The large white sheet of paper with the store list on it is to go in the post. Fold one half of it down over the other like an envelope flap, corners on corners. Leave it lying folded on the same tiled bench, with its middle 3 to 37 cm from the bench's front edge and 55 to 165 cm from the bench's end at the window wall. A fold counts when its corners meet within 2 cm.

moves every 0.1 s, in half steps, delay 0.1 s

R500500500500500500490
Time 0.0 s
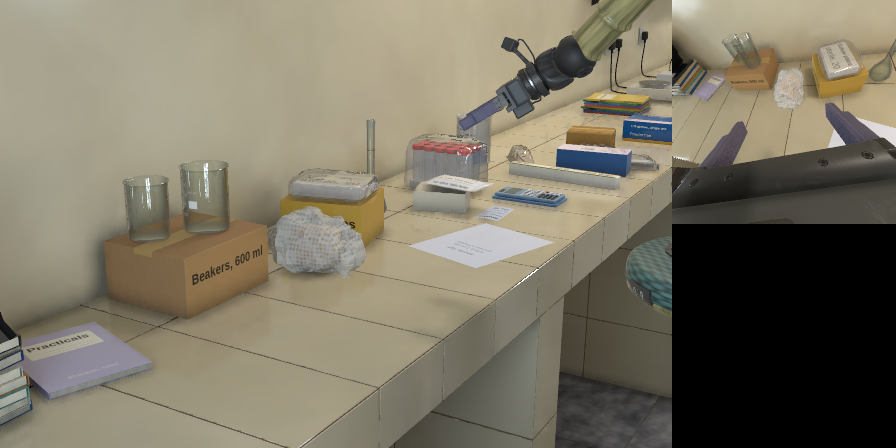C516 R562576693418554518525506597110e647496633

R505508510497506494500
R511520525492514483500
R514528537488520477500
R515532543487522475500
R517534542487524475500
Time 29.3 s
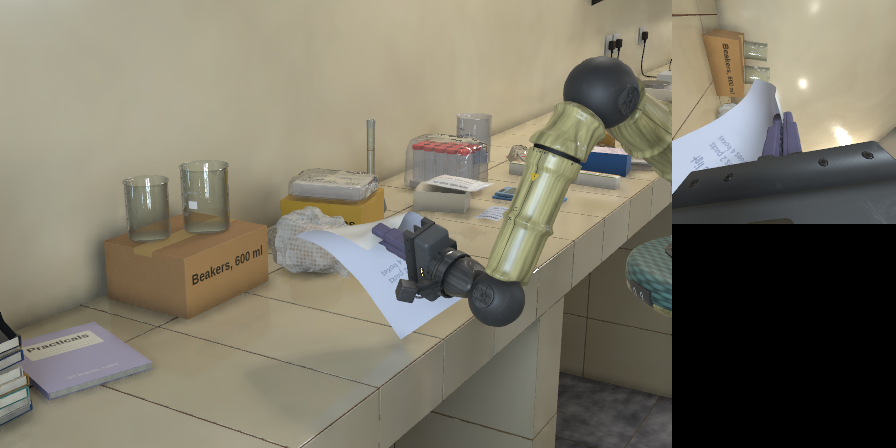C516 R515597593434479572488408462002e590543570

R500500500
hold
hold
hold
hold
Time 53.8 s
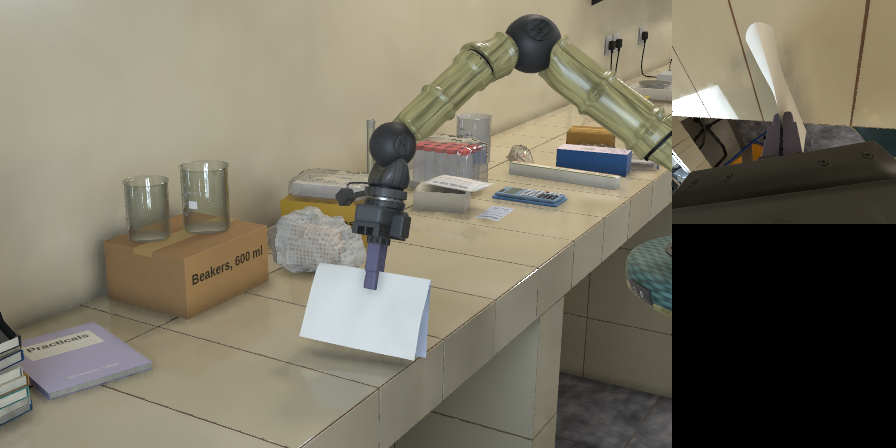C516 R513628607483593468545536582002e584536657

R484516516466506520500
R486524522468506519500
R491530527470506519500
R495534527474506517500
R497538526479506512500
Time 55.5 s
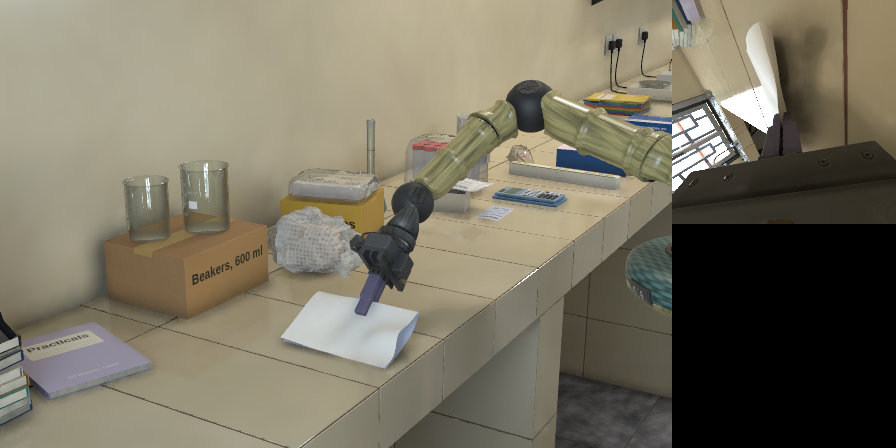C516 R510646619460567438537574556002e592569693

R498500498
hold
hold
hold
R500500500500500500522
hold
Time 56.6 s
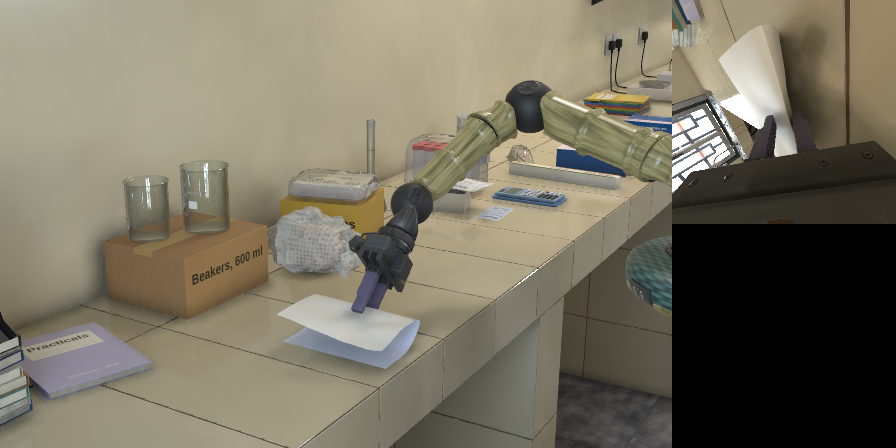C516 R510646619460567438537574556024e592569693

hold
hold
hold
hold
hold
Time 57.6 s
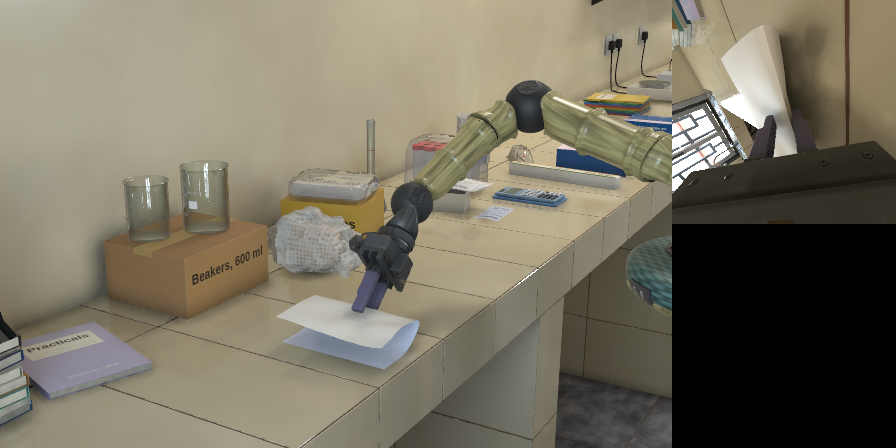C516 R510646619460567438537574556024e592569693

hold
hold
R500504502
R500510502504500500500
R500514500508500497500
R500514496511500493500
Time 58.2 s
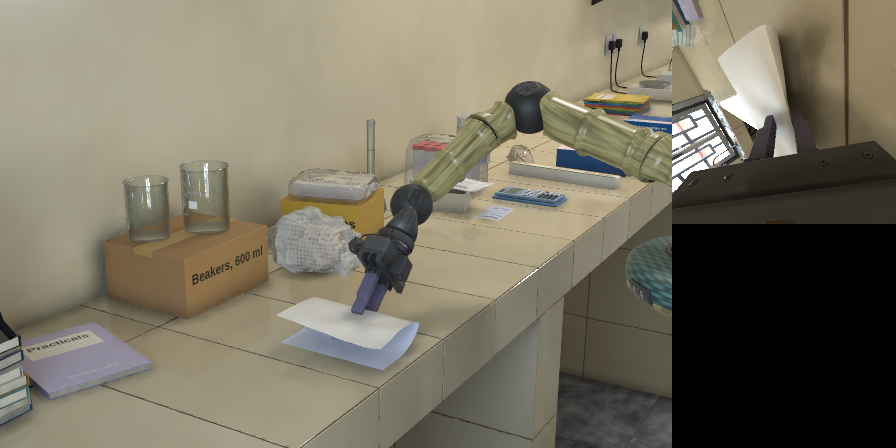C516 R510647619460568438537573557024e591569693

R500516496519500488500
R502514498524500483500
R502510498528500481500
R504508500532500479500
R502508500532500479500
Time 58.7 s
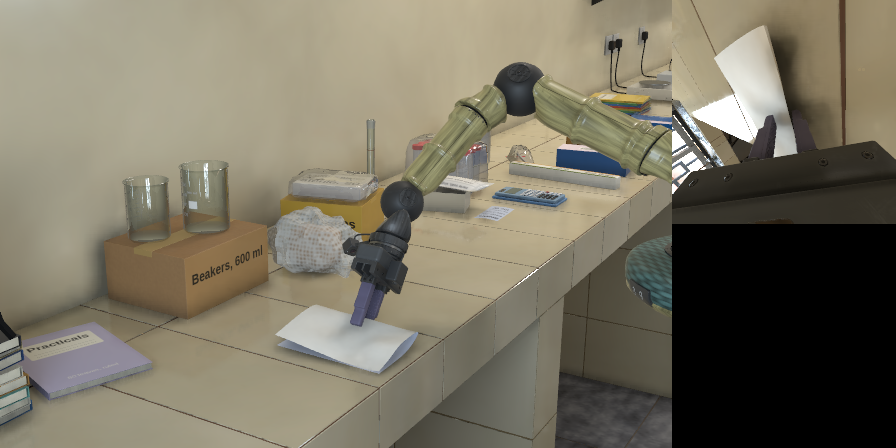C516 R510650619469582452545557569024e584557679

R500510500532500479500
R500508502532500481500
R500504500530500481500
R500504500528500481500
R502506500528500481500
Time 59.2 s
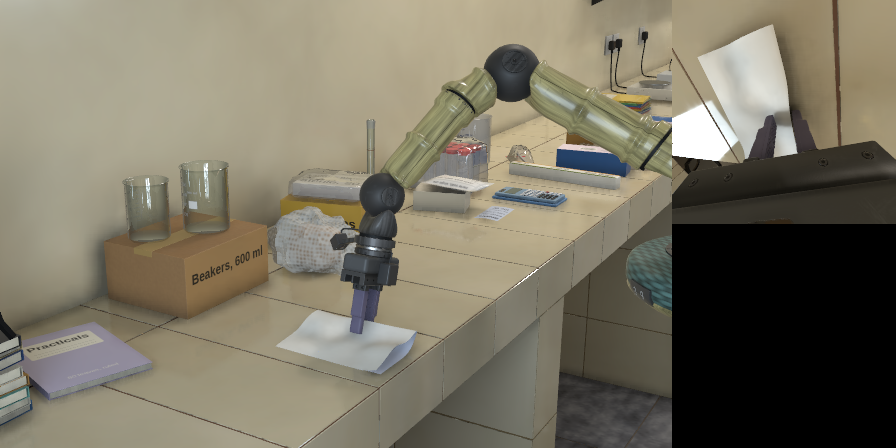C516 R510652619488597481554522581024e574548653

R502504500526498483500
R502500498523498486500
R502500498515500490500
hold
hold
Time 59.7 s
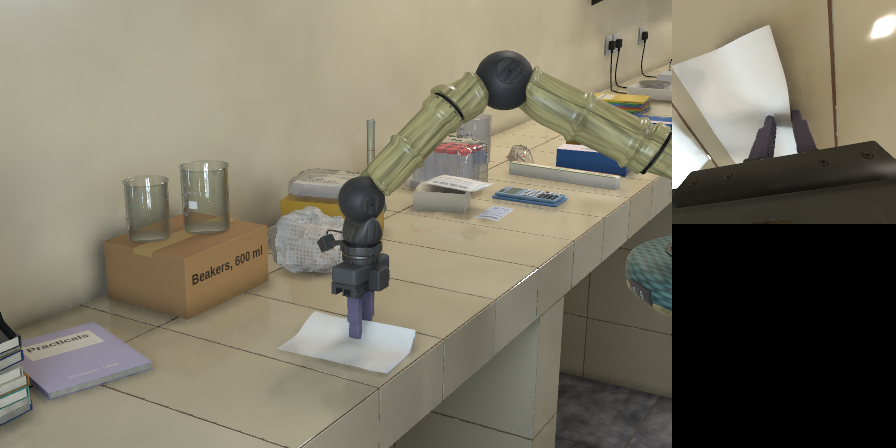C516 R509652619500600500554500584024e570549642

hold
hold
R500500498
R500500496
R499502494
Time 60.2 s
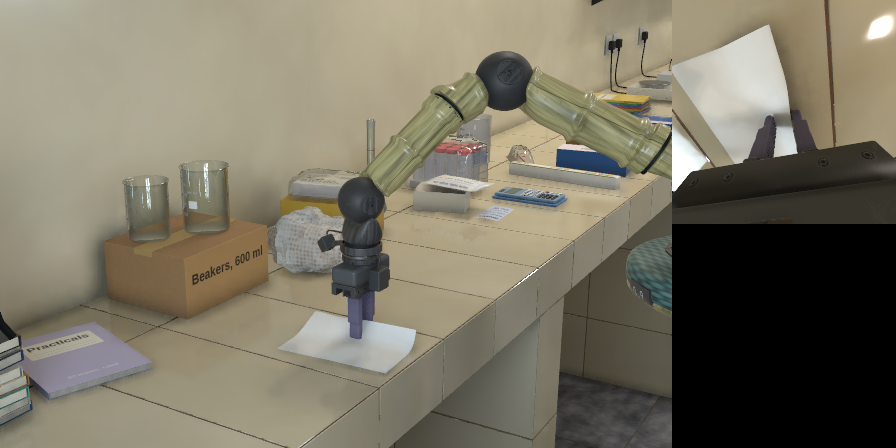C516 R510652619500600500555500584024e570549642

hold
hold
hold
hold
R502498502
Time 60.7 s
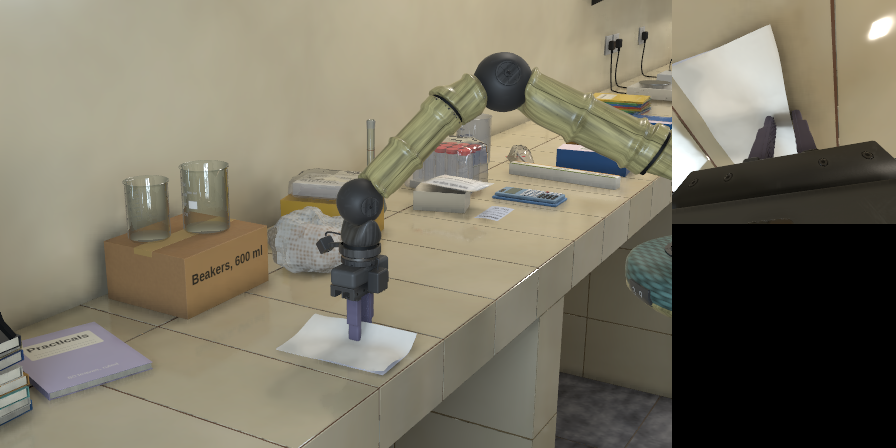C516 R509653618500600500554500584024e569550642

R502498504
hold
hold
hold
hold
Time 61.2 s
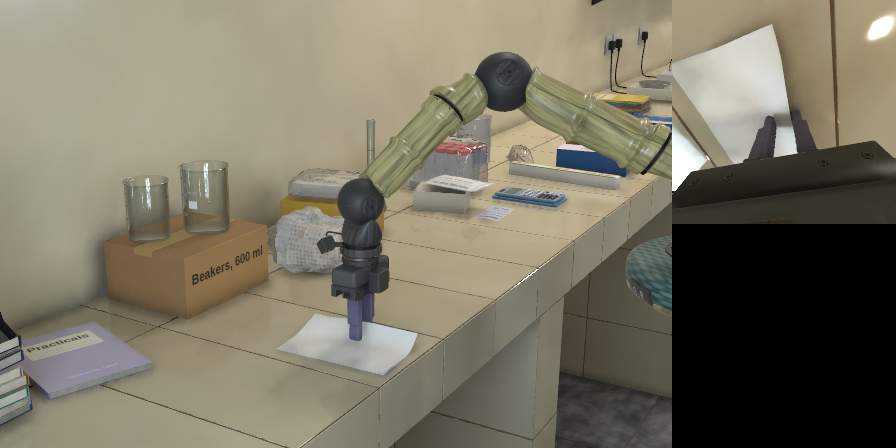C516 R510653618500600500554500584024e570550642

hold
R498500502500500500512
hold
hold
R502498498
hold
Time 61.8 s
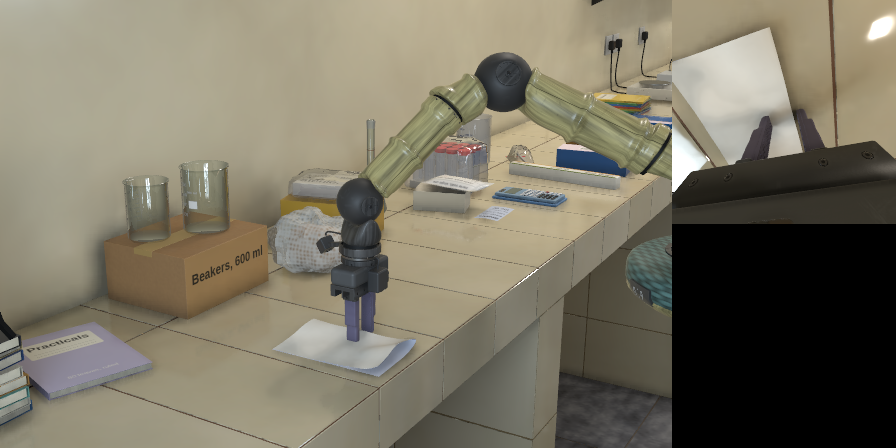C516 R509653619500600500555500584036e569550642

hold
R500500500
hold
hold
R502498500
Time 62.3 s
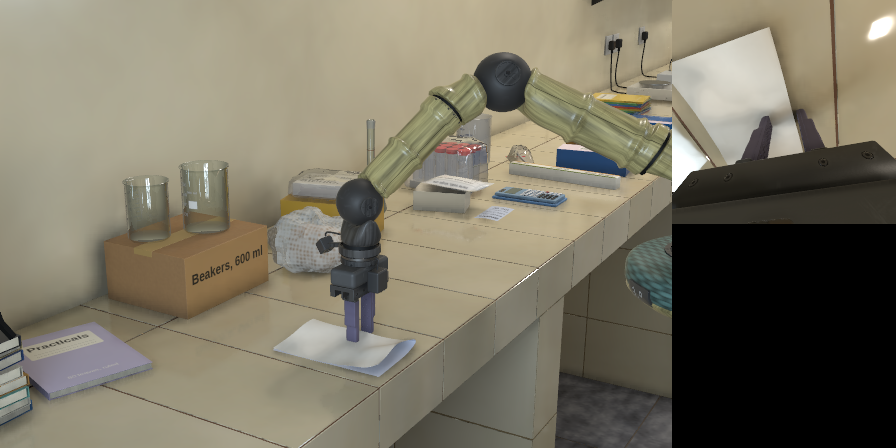C516 R510653619500600500555500584036e570550642

hold
hold
hold
hold
R500500498
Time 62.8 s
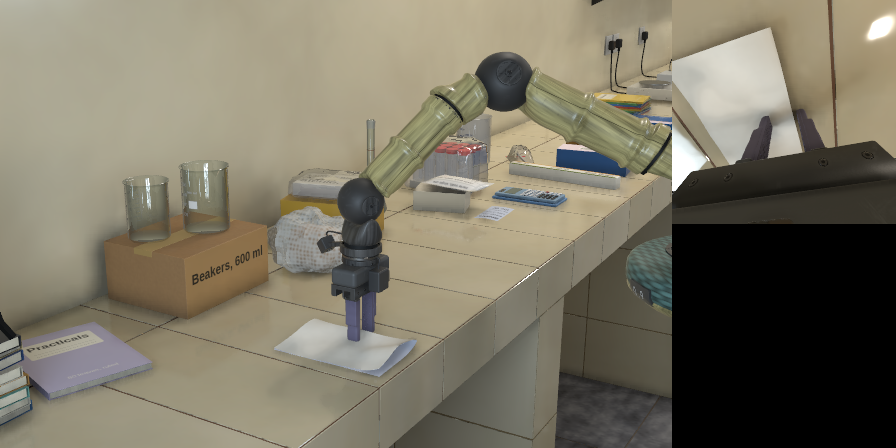C516 R510653619500600500555500584036e570550642

R500500498502502498500
R502498500513504491500
R502494500524508483500
R502492498526514481500
R504492500524520481500
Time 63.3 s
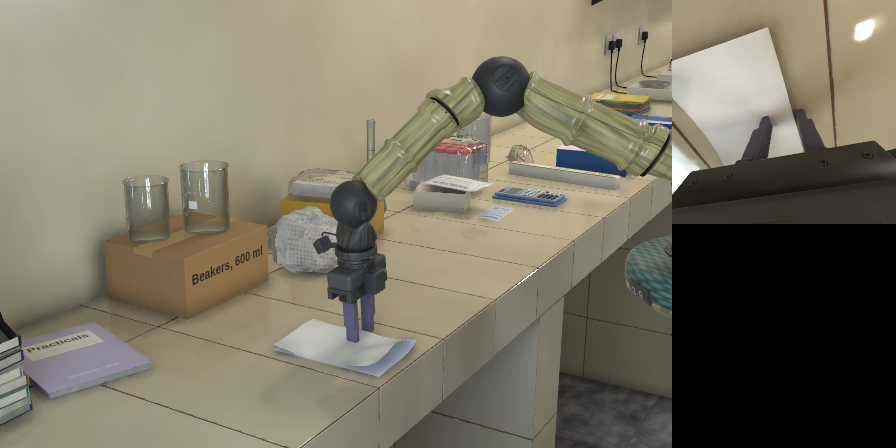C516 R509652618507599509557489582036e567552636

R504494502518528484500
R504498500511534489500
R504498502507536493500
R504498500506536495500
R502498498504536496500
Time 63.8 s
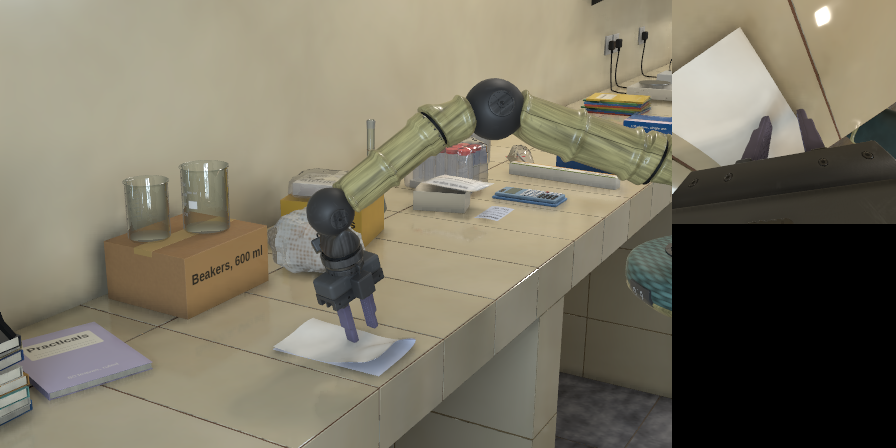C516 R511651618523595519573470561036e563559627

R502500496502536496500
R502500498500536498500
R502498498500536500500
R502498498500536500500
R502498500500538500500
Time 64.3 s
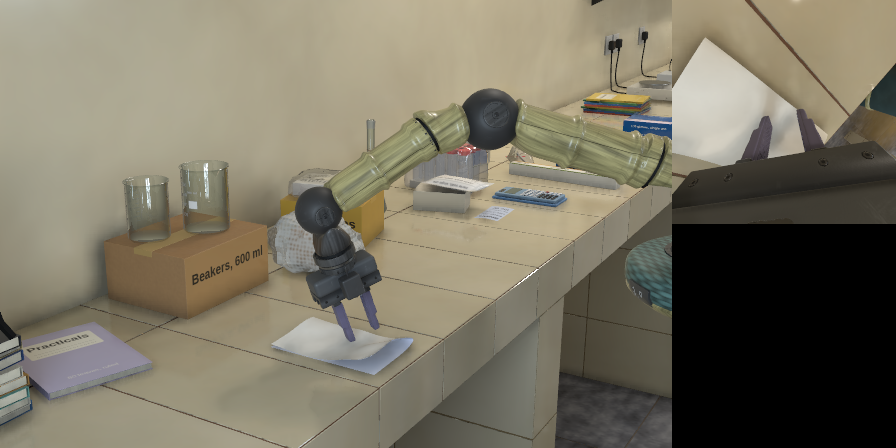C516 R511651617531595510590468529036e562563628

R498500498500536500500
R495502494500536500500
R495500492500536502500
R498498496500536504500
R498500498501536506500
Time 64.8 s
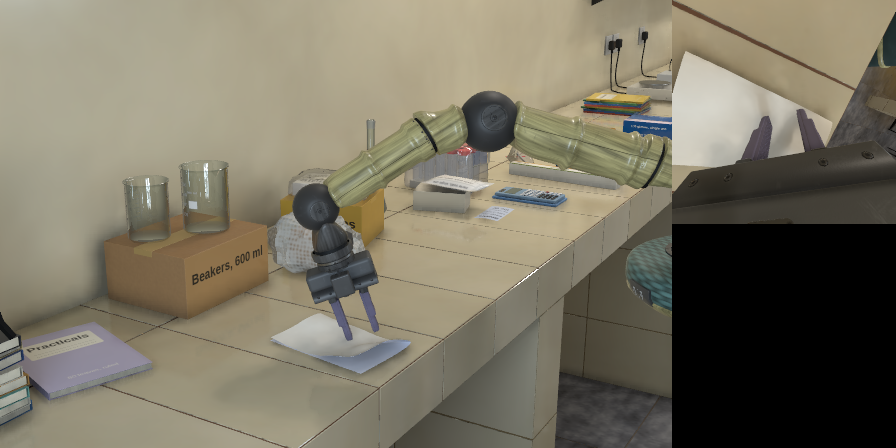C516 R510651616531595499595469496036e562563630

R496502498501536508500
R496502498501534514500
R498502498504530518500
R498502500506530519500
R496504498510528521500
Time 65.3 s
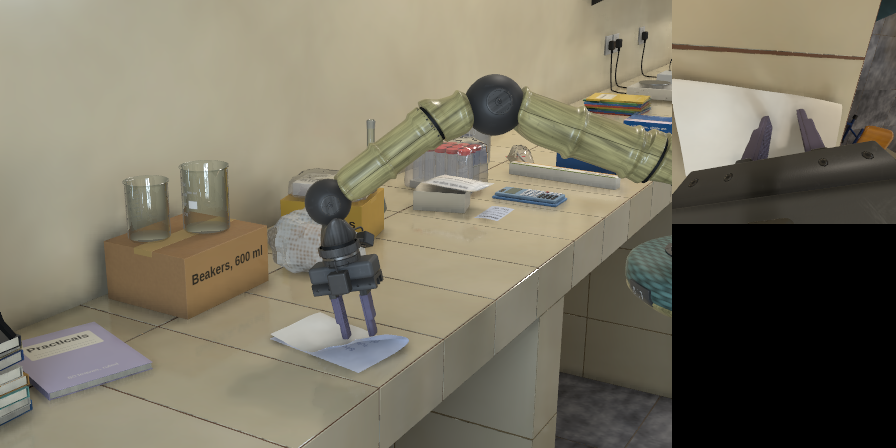C516 R509651616520598493593479469036e565556631

R494508497512524523500
R496506496512520523500
R500502500508512515500
hold
R498502502
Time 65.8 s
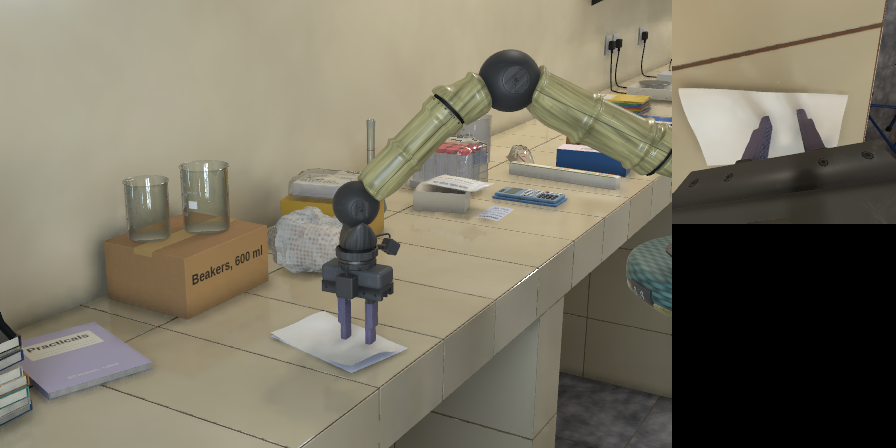C516 R508653615500600500586500449036e569547626

R500500502
hold
hold
hold
R500500500
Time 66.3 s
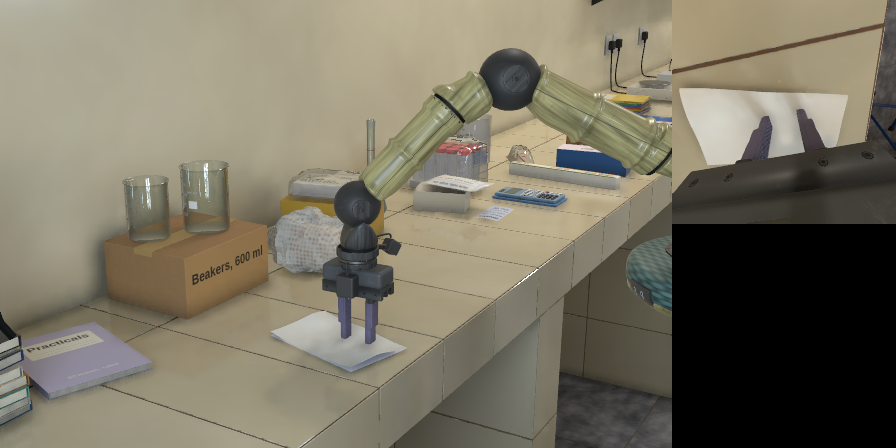C516 R508653616500600500586500449036e569547626

hold
hold
R500500498
hold
hold
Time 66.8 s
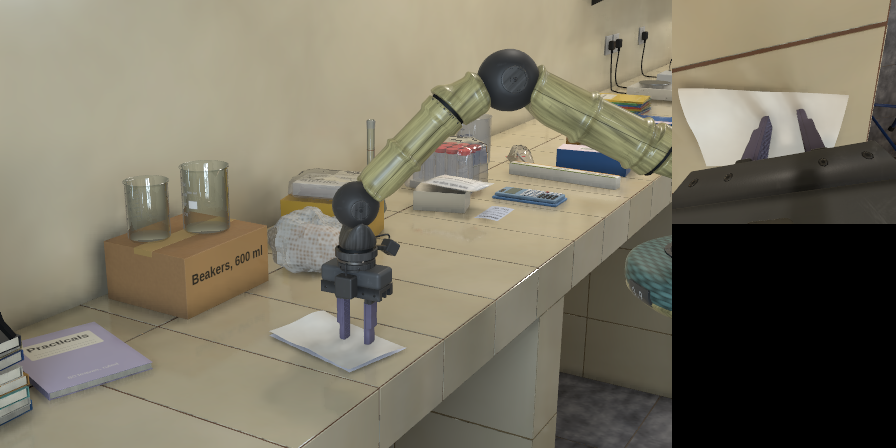C516 R508653616500600500586500449036e569547626

hold
hold
R500500496
hold
hold
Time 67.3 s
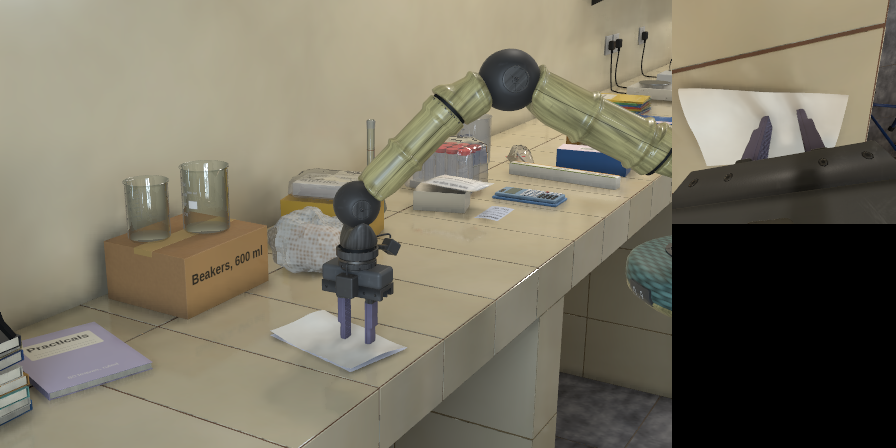C516 R508653615500600500586500449036e569547626

hold
hold
R502496502507500513500
R500494504517502526500
R504490500519504532500
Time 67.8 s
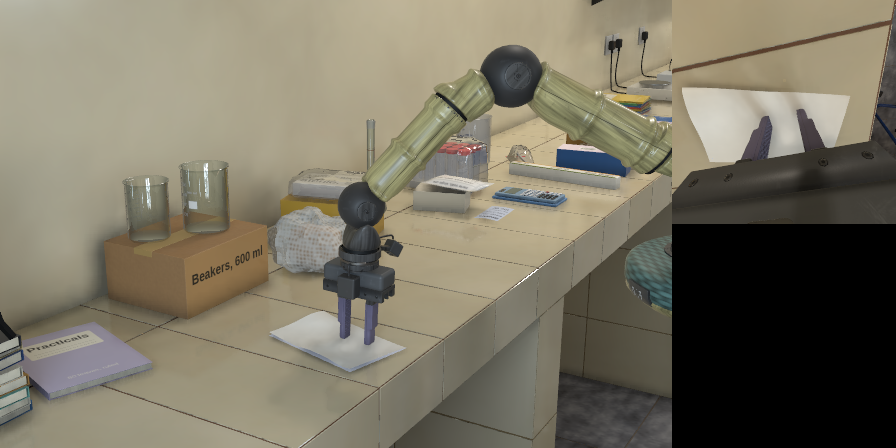C516 R508653616494600504586507449036e570545625

R508492497519508530500
R504494504516520522500
R503496508511530513500
R505498510502536504500
R505502510496536496500
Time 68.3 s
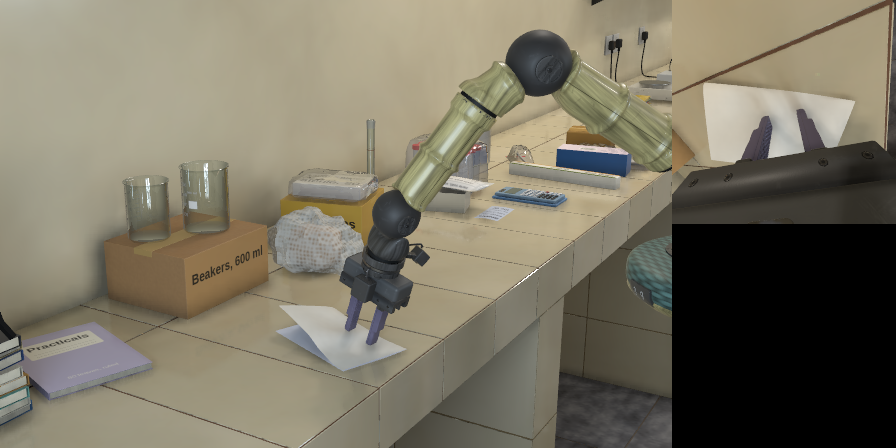C516 R509650616477595521570531436036e576538605

R503506510489530487500
R505508508482524482500
R505510506478514482500
R500512498478506484500
R500512498485502490500
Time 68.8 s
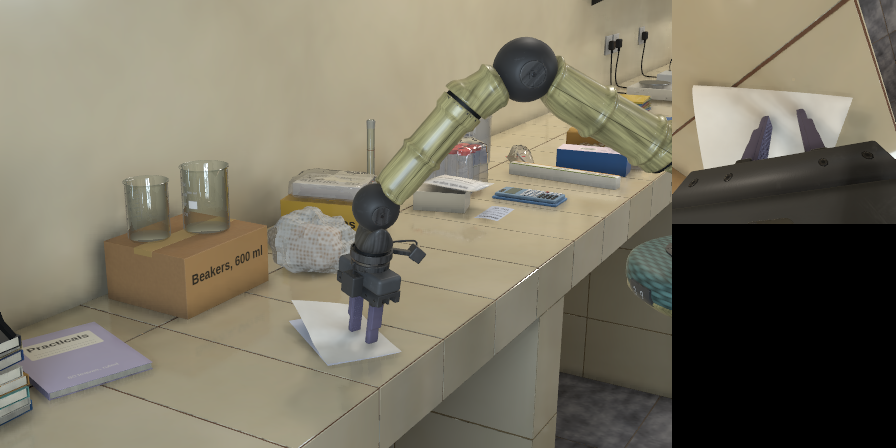C516 R510652618494599509559511420036e572542617

R500512496
R500512496498498498500
hold
hold
hold
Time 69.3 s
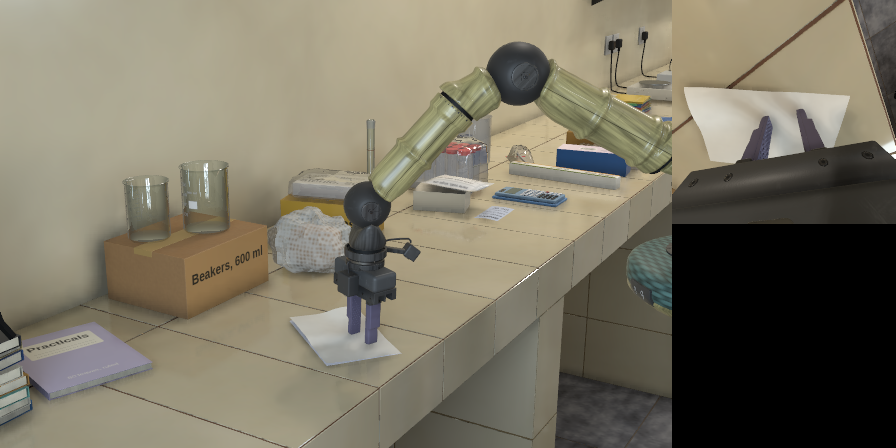C516 R510653618496600505559506420035e571544620

R495510509500500500540
R488510517500500500540
R484510522500500500540
R484510520500498500529
R484508522
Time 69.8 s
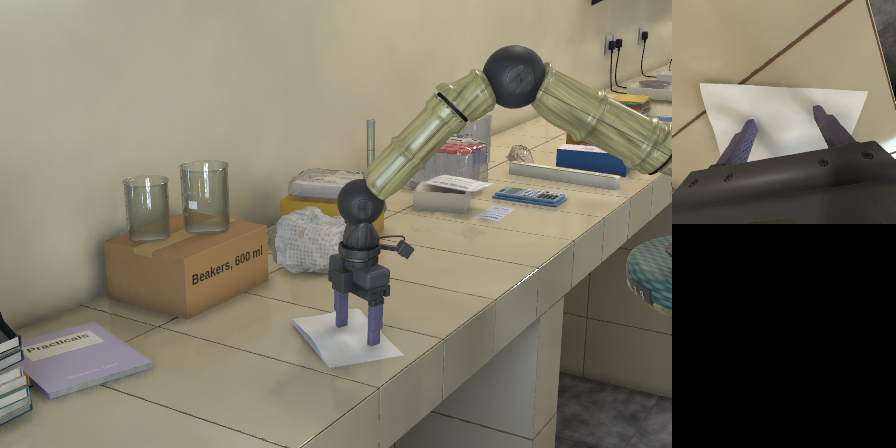C516 R507652621497600504559505419090e570545622

R488510515
R491510511500500500500
R497510506498500498500
R498512504498500498500
R498510502498500498500
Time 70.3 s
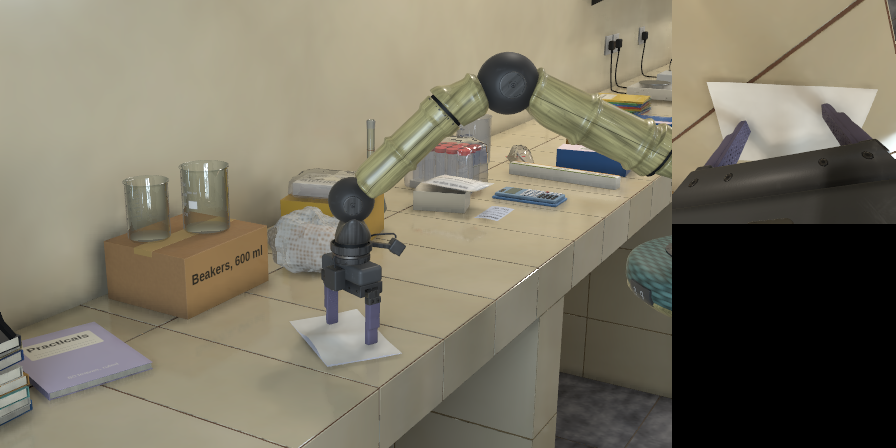C516 R505653624499600501559501419100e568548627

hold
R500512502
hold
R502510500498498498500
hold
R500508502
R500504502
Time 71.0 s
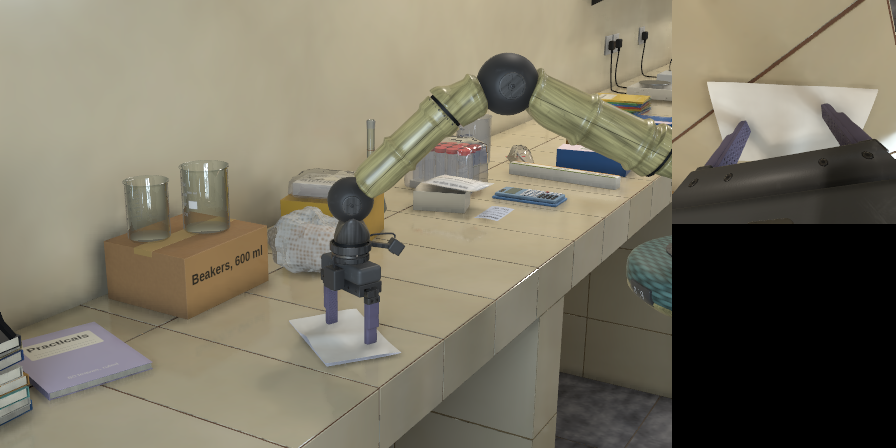C516 R505653624499600501559501419100e568548627

hold
R502502500
R502500500
hold
R500498500
hold
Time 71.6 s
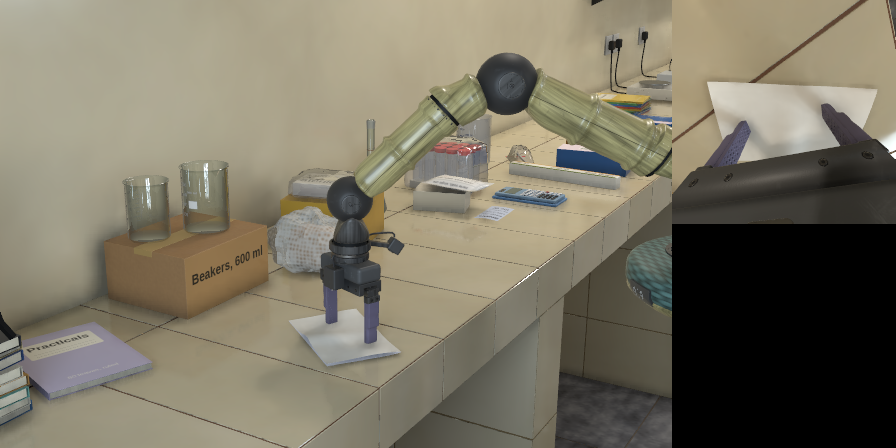C516 R505653624500600500559500420100e568548627

R500496500
hold
R500496500
R500496500
R500494500
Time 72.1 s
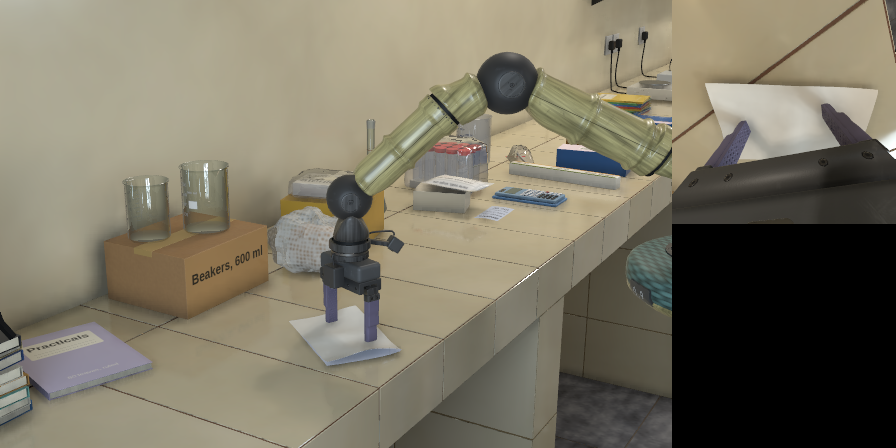C516 R505652624500600500559500420100e568548627

R502494500
R502496500
R500496500
hold
hold
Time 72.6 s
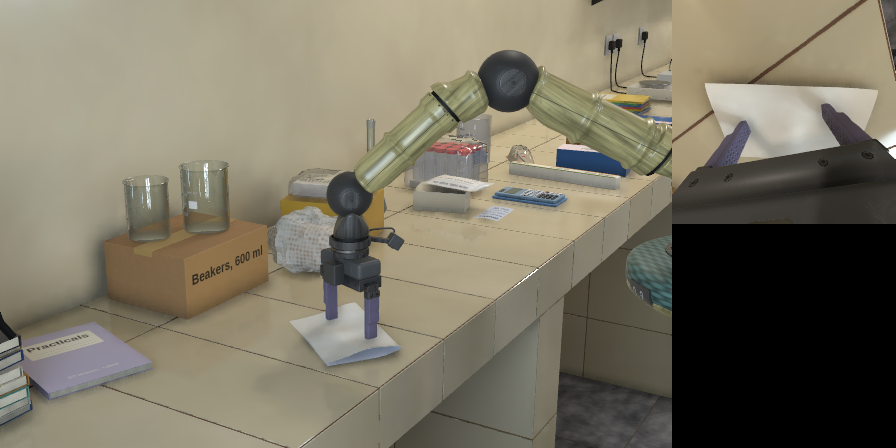C516 R505651624500600500559500420100e569547627

hold
hold
hold
R502498502
R502498504
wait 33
R500506500504500502500
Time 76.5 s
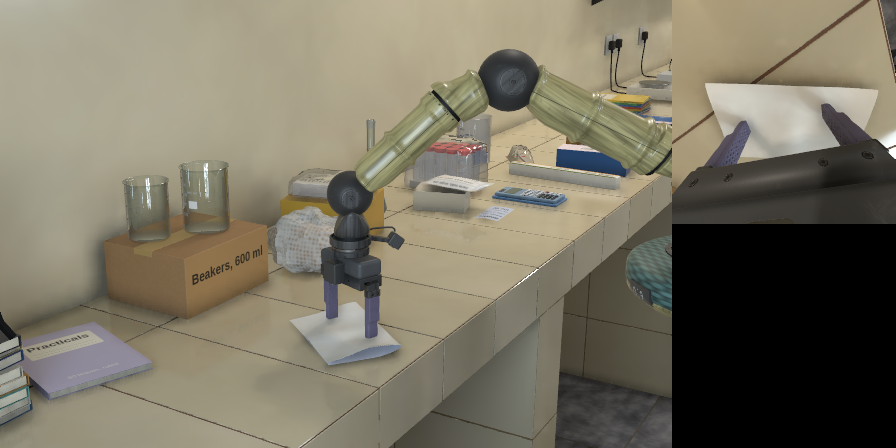C516 R505651625500600500559500420100e569547628

R500510500507500505500
R502512498507500505500
R500508498507500505500
R500506500
R500508500502500502500
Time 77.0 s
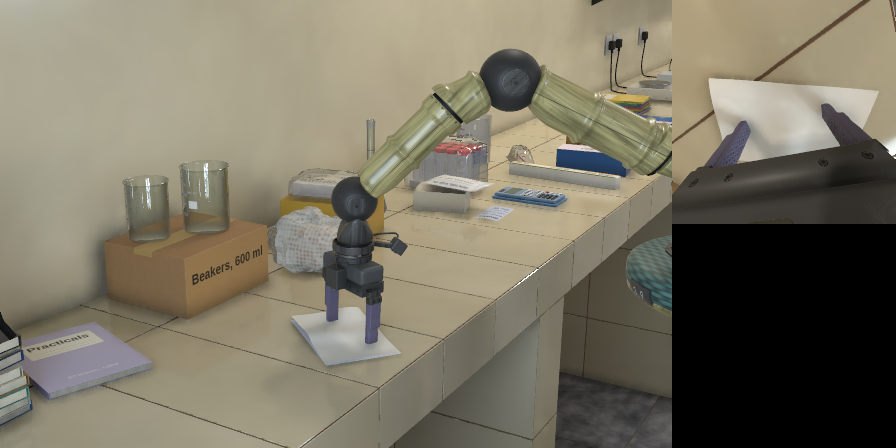C516 R505652624496600505559506420100e569546624

hold
hold
hold
hold
R507508491502500504460
R514508482501500508490
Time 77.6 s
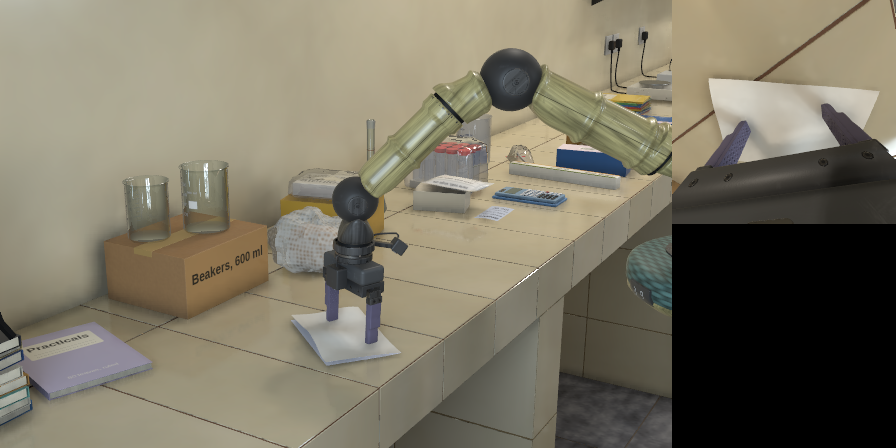C516 R506652623496600504560506420086e569546624

R518506478501500512490
R518506478501500514490
R518508476504498518490
R512506485508498521490
R511508487512498523466
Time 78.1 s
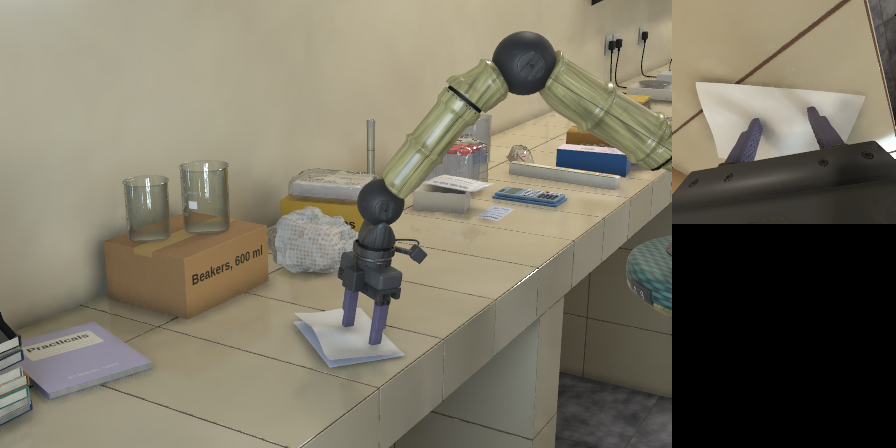C516 R510651618482598505559515420065e574538619

R506510495514500521500
R500510504511510513500
R501510508507522505500
R503510510502528502500
R503510508502528500500
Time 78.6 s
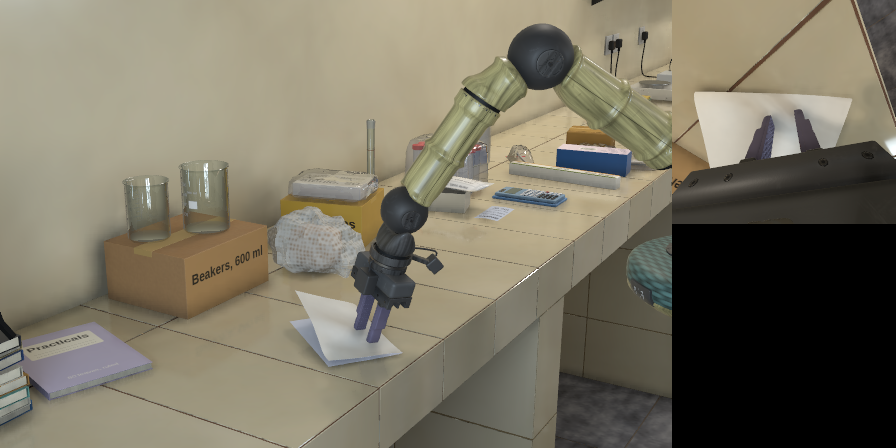C516 R511651617474596513549525416029e577536609

R503512508502528500500
R503512508502528500500
R505512508502528498500
R503514508499524494500
R501516506490516485500
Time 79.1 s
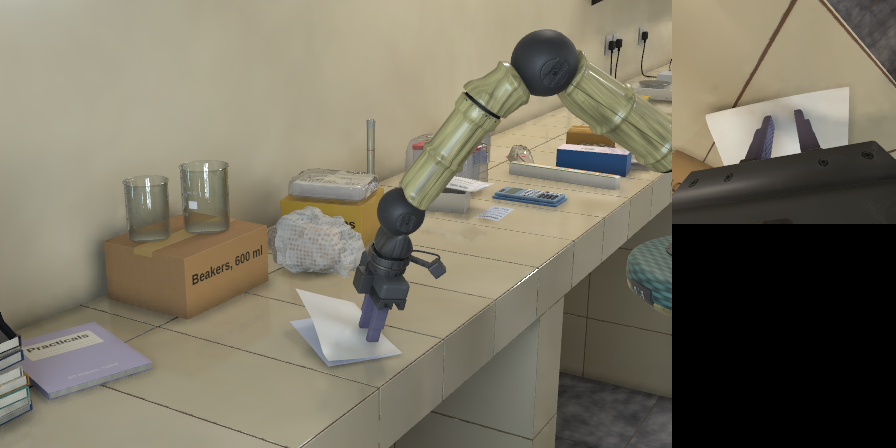C516 R513651619480596519525523406029e577538603

R501518506484508480500
R499516506482504480500
R498516504486502481500
R500512502493502489500
R500510502
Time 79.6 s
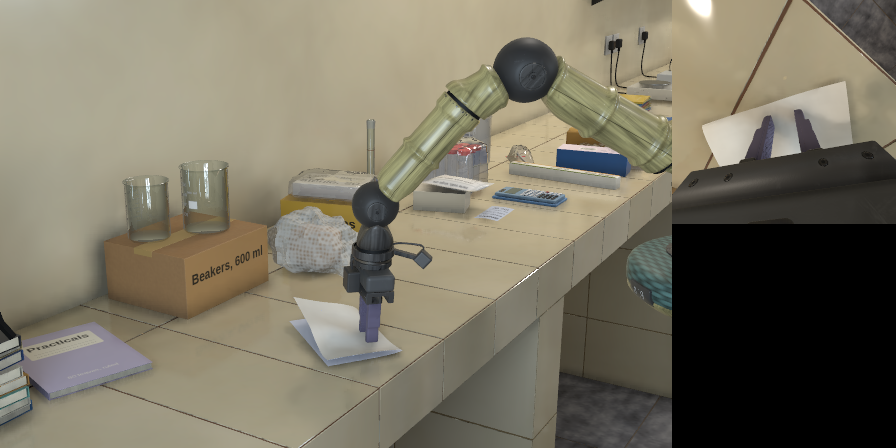C516 R512652619496600506523507403030e572541614

R500510502500500500500
hold
hold
hold
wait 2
R500510502492500497500
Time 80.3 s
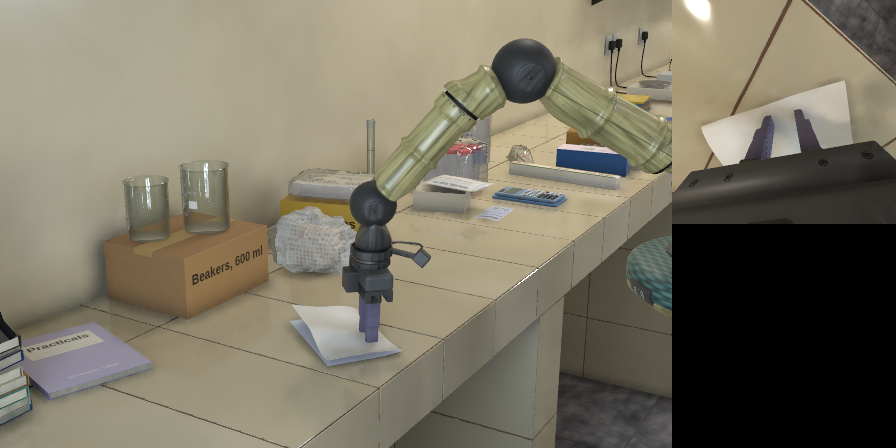C516 R513652619496600505523506403030e572542615

R500510502481500496500
R498508502474500499500
R498502502468502503500
R498502502467502508500
R498500504469500509500
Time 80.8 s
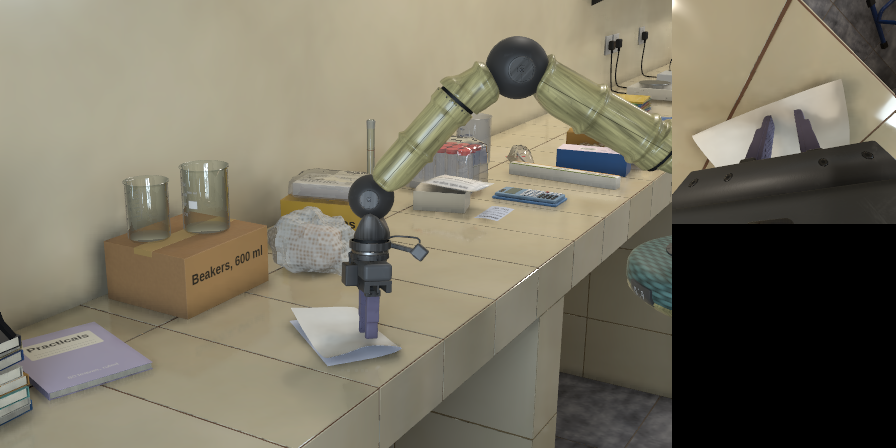C516 R512652619496599485523486404029e572542628

R502502502479488506500
R506506501490476503500
R504506500498480502500
hold
hold
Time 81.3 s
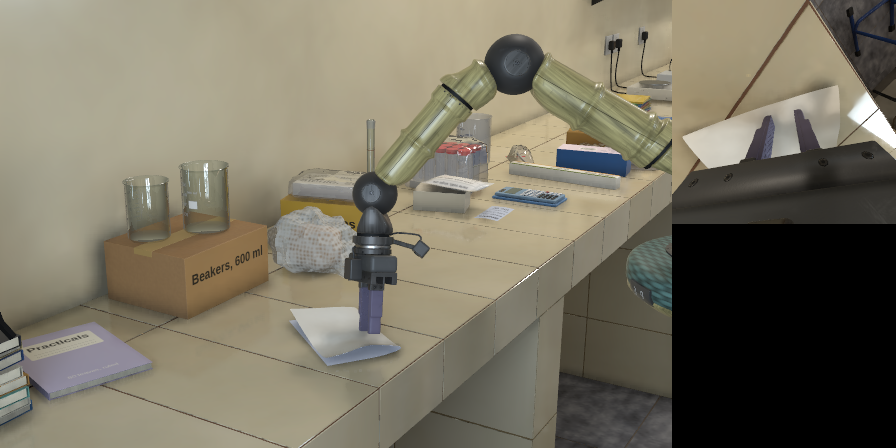C516 R513652620495596473535477409029e573542640

R500506500498500498500
hold
hold
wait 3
R505506489506500499523
R508508479514498497500
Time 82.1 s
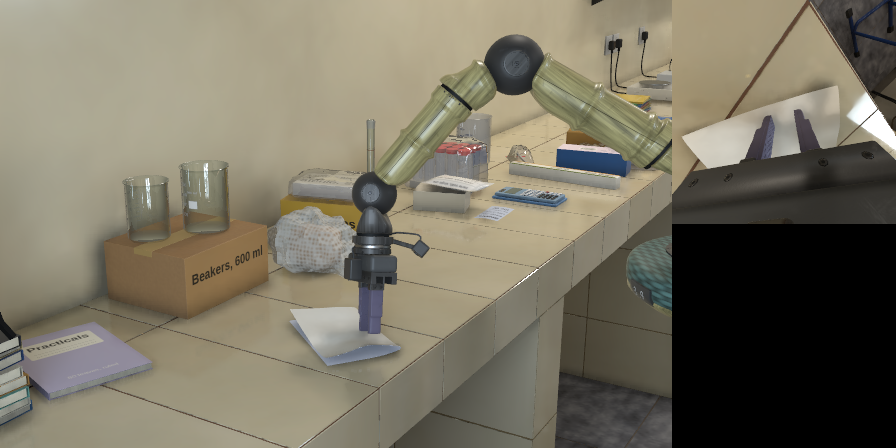C516 R513652620495596473535476409029e573542638

R506512481522498496500
R503520494528498495500
R502520496527498493500
R502518496523498493500
R504514498520500498500
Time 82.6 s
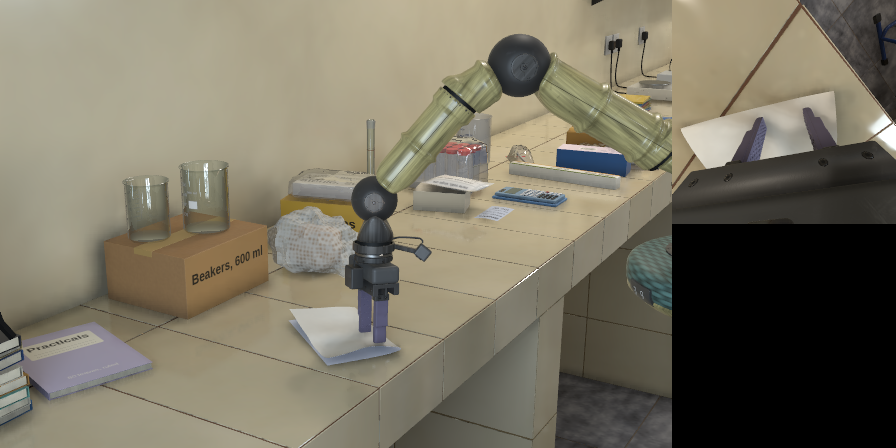C516 R514652617498600493536494407052e572541624

R502510498514500503500
hold
R502510498502500500500
R502510500
hold
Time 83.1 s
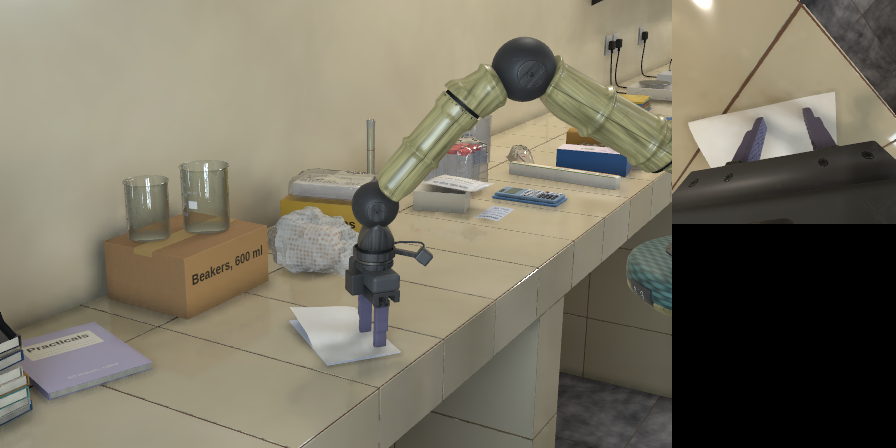C516 R514653617498600504536504407052e572541616

hold
hold
R499510508502500500540
R494508519502500500540
R491508525502500500540
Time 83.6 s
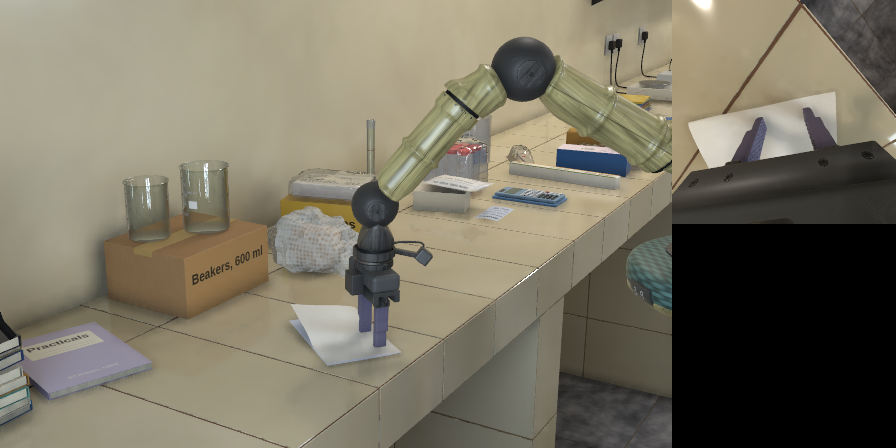C516 R514653618498600504535504407072e572542618

R493508525502500500527
R494508521
R494508517502500500500
R495510513500500498500
R499510506498500498500
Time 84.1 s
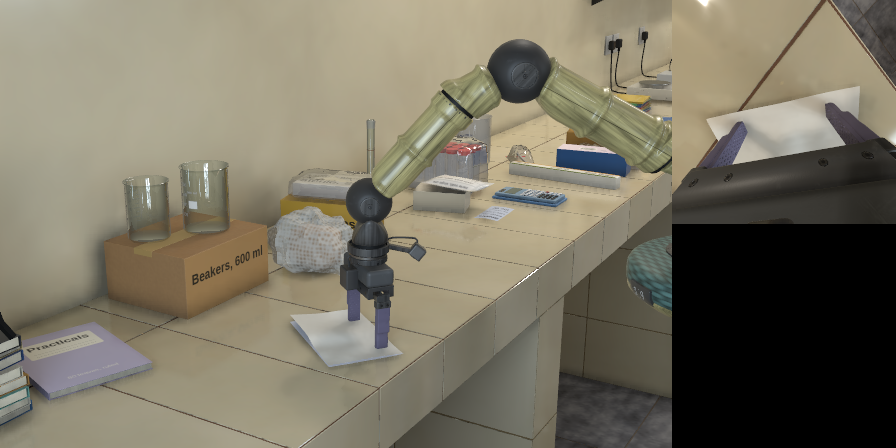C516 R512653623499600502536503407110e571543622

R500510504498500500500
R500510502498500500500
R500510502498500498500
hold
hold
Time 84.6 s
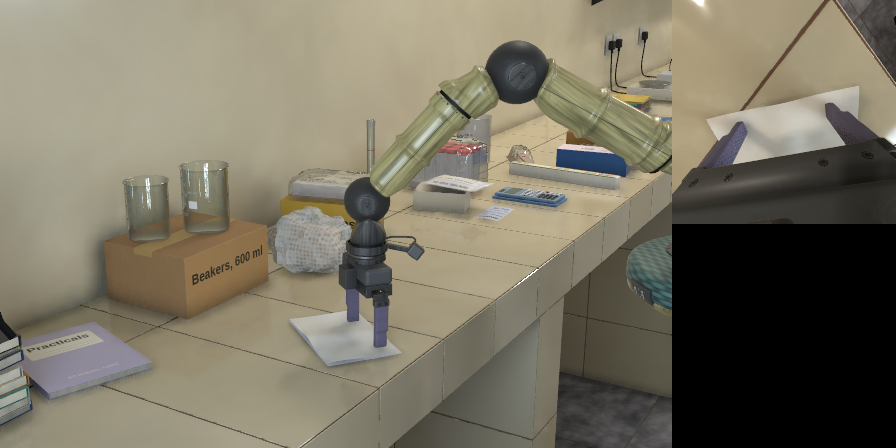C516 R512653623499600501536501407110e571543623

hold
hold
R500508502
R500504502
hold
R500502502
R500500502
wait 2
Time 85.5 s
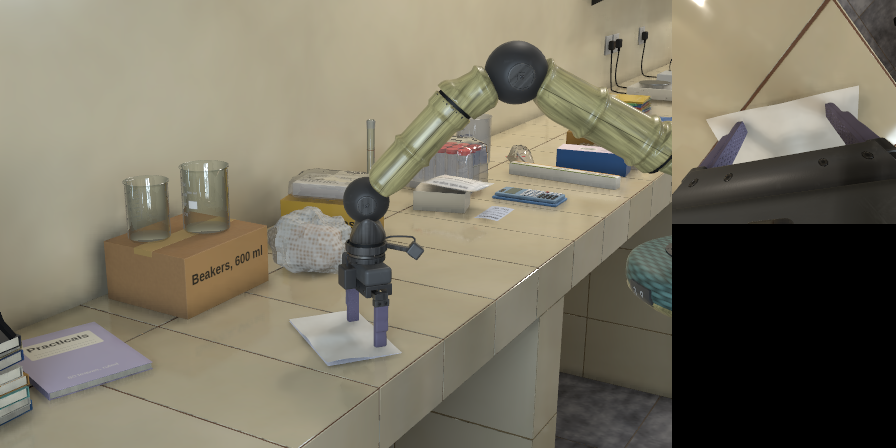C516 R512653623500600500536501407110e571543623

R500498500
hold
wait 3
R500498500
hold
R500496500
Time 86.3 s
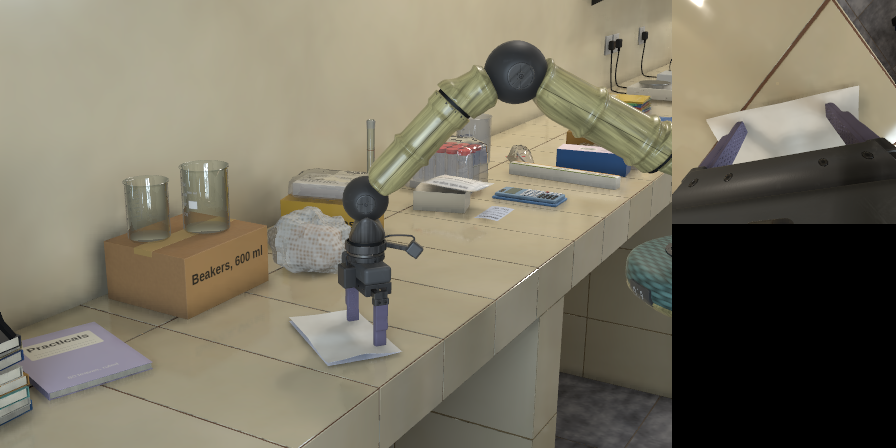C516 R512652624500600500536500407110e571543623

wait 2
R500498500
hold
R502498500
R502498500
hold
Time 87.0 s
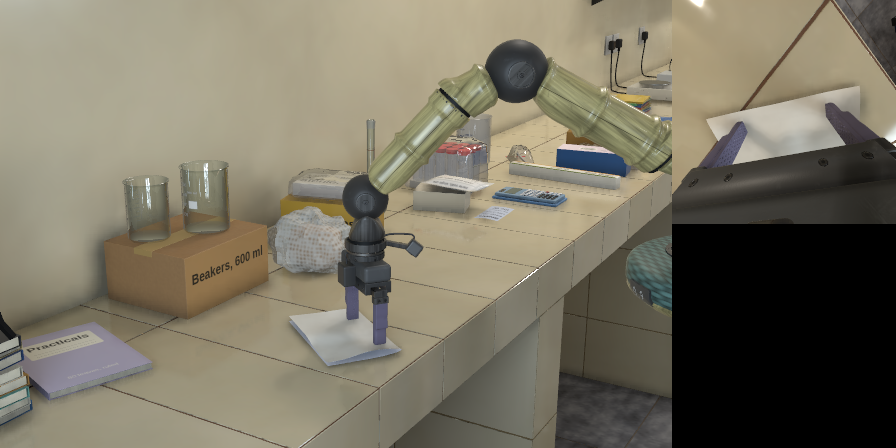C516 R512652623500600500536500407110e571543623

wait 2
R500498502
hold
R500498500
R500498500
R500496500
hold
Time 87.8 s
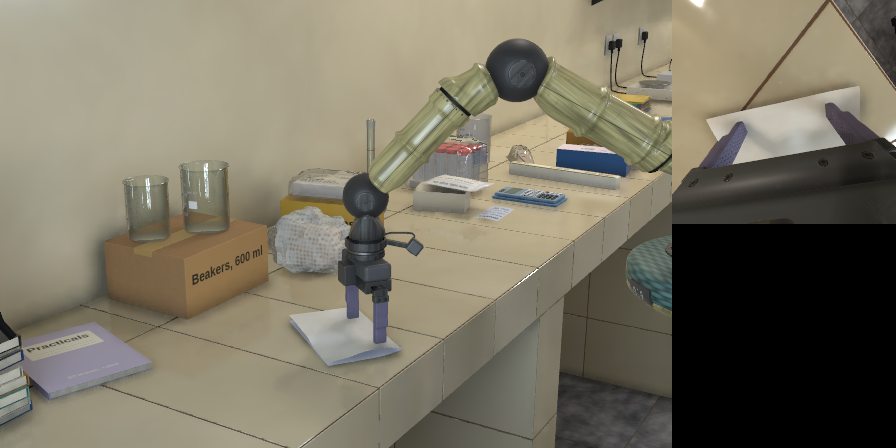C516 R512651624500600500536500407110e571543623

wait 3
R500498500
hold
R500496500
hold
R502496500
